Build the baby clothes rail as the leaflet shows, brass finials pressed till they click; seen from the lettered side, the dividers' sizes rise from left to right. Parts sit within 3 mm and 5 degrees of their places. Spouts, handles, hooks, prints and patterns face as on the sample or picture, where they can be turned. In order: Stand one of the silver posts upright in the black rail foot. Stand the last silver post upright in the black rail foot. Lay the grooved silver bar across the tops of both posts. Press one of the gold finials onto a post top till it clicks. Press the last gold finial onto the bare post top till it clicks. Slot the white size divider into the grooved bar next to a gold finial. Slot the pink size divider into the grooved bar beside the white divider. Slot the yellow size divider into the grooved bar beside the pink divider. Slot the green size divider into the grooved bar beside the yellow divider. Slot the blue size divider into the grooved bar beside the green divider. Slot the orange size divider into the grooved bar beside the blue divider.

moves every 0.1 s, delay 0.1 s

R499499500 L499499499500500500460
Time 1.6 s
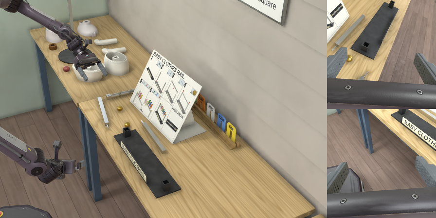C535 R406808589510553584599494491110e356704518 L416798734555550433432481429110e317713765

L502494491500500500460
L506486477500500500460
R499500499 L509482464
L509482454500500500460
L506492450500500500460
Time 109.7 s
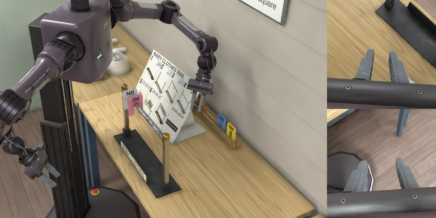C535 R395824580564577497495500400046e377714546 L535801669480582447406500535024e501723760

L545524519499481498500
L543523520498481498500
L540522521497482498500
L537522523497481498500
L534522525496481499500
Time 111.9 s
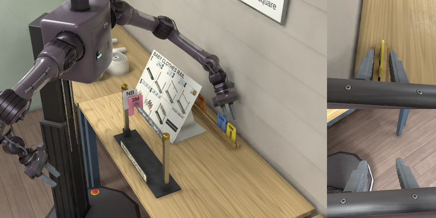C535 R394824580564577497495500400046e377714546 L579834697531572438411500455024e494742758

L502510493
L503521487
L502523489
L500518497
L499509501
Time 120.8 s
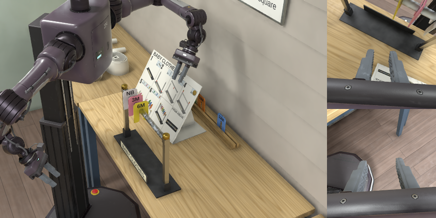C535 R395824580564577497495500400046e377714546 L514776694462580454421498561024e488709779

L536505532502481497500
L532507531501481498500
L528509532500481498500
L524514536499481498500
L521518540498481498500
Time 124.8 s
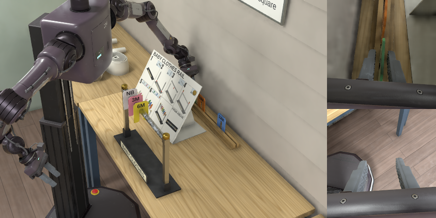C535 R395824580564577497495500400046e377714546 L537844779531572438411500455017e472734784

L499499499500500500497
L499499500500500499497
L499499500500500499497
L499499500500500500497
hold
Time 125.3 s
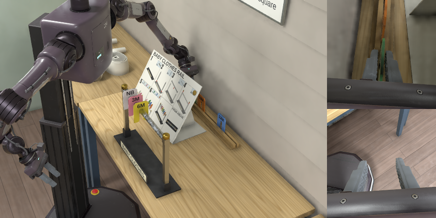C535 R395824580564577497495500400046e377714546 L537844778532572438411500455009e472734784

L499499500500500500497
hold
hold
hold
L499499500500500500497
hold
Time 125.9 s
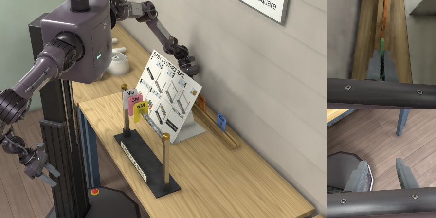C535 R395824580564577497495500400046e377714546 L537843778532572438411500455003e472734784

hold
L499499500500500500507
L499497500
L500484500
L499468498
L498456492
L496451484
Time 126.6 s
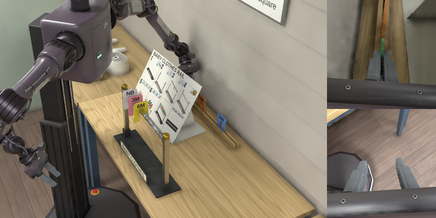C535 R395824581564577497495500400046e377714546 L537837778531572438411500455003e472726787

L494450477
L493450474500501500500
L495450474
L496450474500502500500
L496451473
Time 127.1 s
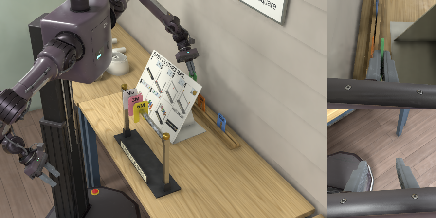C535 R394824580564577497495500400046e377714546 L535810767532572439411501455003e457704796

L495452473e473487504
L495452473500501500500e476490502
L495452473
L494454473500501500500
L496453472500502500500
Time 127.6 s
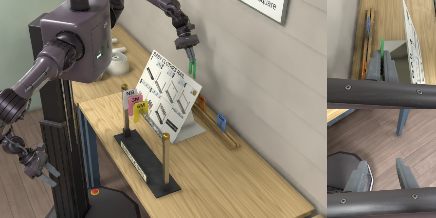C535 R394824580564577497495500400046e377714546 L533784752530573439410501456003e443696797

L495454470501503501500
L495456468501505501500
L495459465502507500500
L495461462503508500500e513508501
L495465459503511500500e524514501
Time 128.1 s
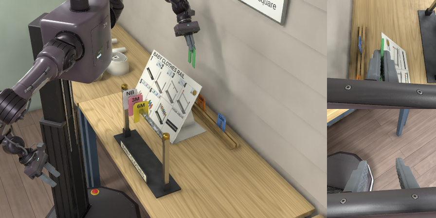C535 R394824580564576497495500400046e377714546 L531760735526575439407502463003e439693797

L495470456504514500500
L495479455504516501500
L495487456504517501500
L495494460504518501500
L495499463504519501500
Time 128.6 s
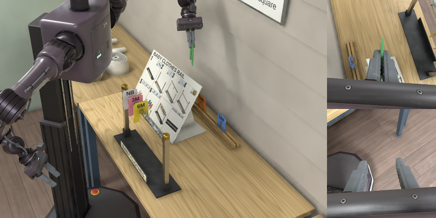C535 R394824580564577497495500400046e377714546 L528746712509579440401503489003e461702795

L495504466503519501500e546516474
L496507468502519501500e540509473
L496510470501518501500e535500475
L496512471501518501500e530495474
L495513472500519501500e529494473
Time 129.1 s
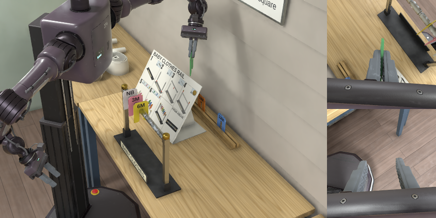C535 R395824580564577497495500400046e377714546 L527749693486582445403500524003e485709781

L494514472499519502500e528493472
L493514472499518502500e526492471
L491513473498518502500e522491470
L488513473498518502500e520488469
L485513472497518502500e518488468
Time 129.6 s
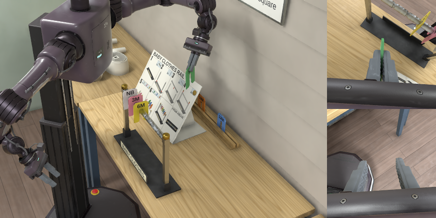C535 R395824580564577497495500400046e377714546 L524757677465581453418497557003e500705766

L481513472496518503500e516487468
L475513473496517503500e513490470
L465512474496516503500e510490477
L456511477496514503500e506495482
L450508484497510502500e503504494
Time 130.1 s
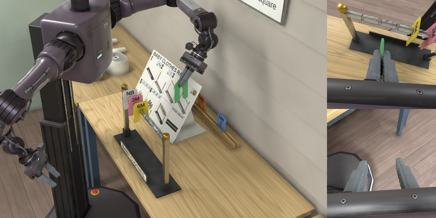C535 R395824580564577497495500400046e377714546 L512764661446576463442498581003e508698750

L446506490498506502500e501511503
L446507493498503502500e500514506
L450509494498503501500
L463512495
L477514497499501501500
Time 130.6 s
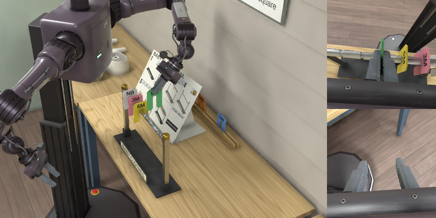C535 R394824580564577497495500400046e377714546 L484769654439573467452500588003e508703750

L489509500
L497503501
hold
hold
L499507501500501499500
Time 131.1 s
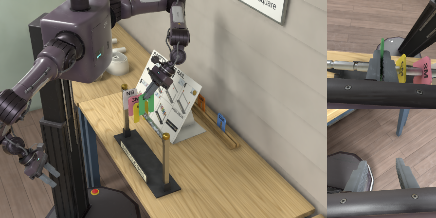C535 R395824580564577497495500400046e377714546 L478773652438572467453500588003e509706749

L499516500
L500521500
L500524501
L500527501
L499529502
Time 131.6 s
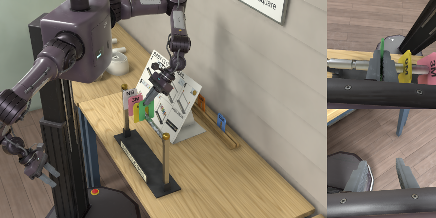C535 R394824580564577497495500400046e377714546 L478782652439572468454500589003e509710747

L499523502
L499515501500500500521
L499507501
hold
hold
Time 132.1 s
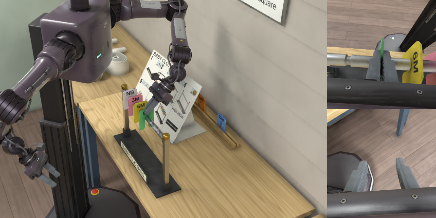C535 R394824580564577497495500400046e377714546 L478792652438572468454500589003e510714744

hold
hold
hold
hold
L500483501
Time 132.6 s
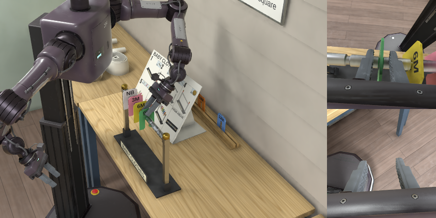C535 R395824580564577497495500400046e377714546 L478793652438572468454500589024e510715744

L502469502500499500500
L513470508502493498500
L527479514504487496500
L537490519504484496500
L542500521504483497500
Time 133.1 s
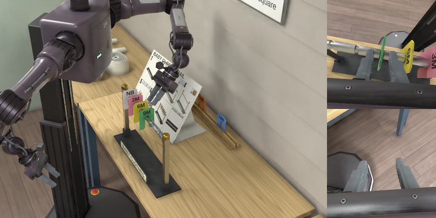C535 R394824580564576497495500400046e377714546 L486781656446576463443499582024e508709752

L547505522504482497500
L549507522503483497500
L549508523503484497500
L549508523502485497500
L549507523501486498500
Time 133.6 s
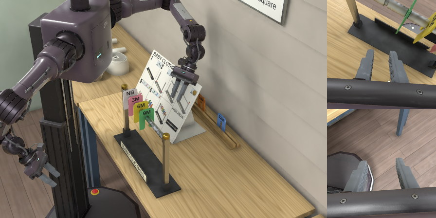C535 R395824580564577497495500400046e377714546 L512784668463581454420498559024e502708763

L549508524501487498500
L549509524501487498500e500499502
L549509523501486498500e501500500
L547510524500485498500e500502501
L545513526500484498500
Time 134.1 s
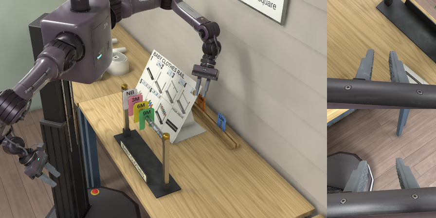C535 R395824580564577497495500400046e377714546 L540789680479582447407499536024e500708765

L542519528499483498500
L538522529499482498500
L532525530498482499500
L526527529497482499500
L519530529497481499500
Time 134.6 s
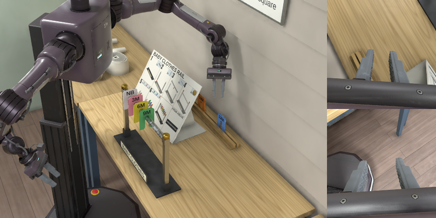C535 R395824580564577497495500400046e377714546 L561801696499581441400502504024e499713767

L512532528496481499500
L508535528495482498500
L505537528495482499500
L504539527494482499500
L504540525494484499500
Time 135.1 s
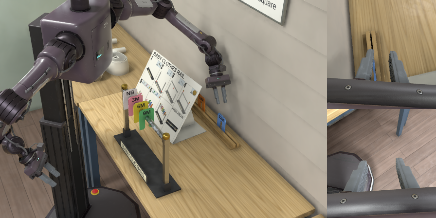C535 R394824580564577497495500400046e377714546 L567820711521576438405502470024e492722773

L502534518496488499500
L501525510497493499500
L500514504
L499503501500499500500
hold
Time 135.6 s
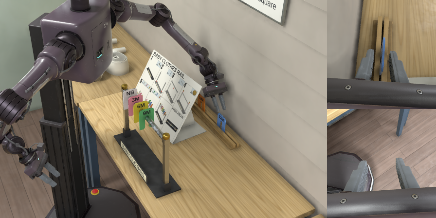C535 R395824580564577497495500400046e377714546 L568834718531572438410500456024e489732772

L499499500
hold
L499501498
L502510491
L504519484
L503521487
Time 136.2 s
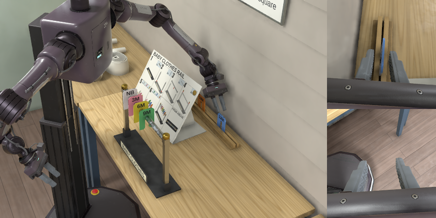C535 R394824580564577497495500400046e377714546 L569836717531572438411500455024e490733770

L501517496
L499510501
hold
hold
L499499500500500500497
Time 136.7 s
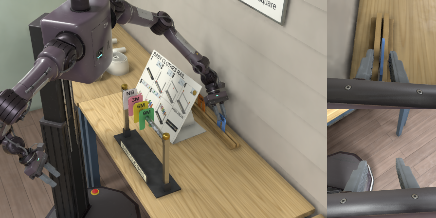C535 R395824580564577497495500400046e377714546 L570844714531572438411500455024e492739764

hold
hold
L499499500500500499497
L499499501500500499497
L499499501500500500497
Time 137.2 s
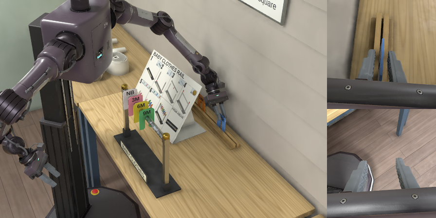C535 R395824580564577497495500400046e377714546 L570844713531572438411500455020e492739764

L499499501500500500497
L499499500499500500497
L499499500500500500497
L499499500500500500497
L499499500500500500497
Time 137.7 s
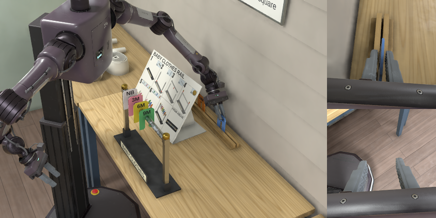C535 R395824580564577497495500400046e377714546 L570844714531572438411500455012e492739764

hold
L500499500500500500497
hold
hold
hold
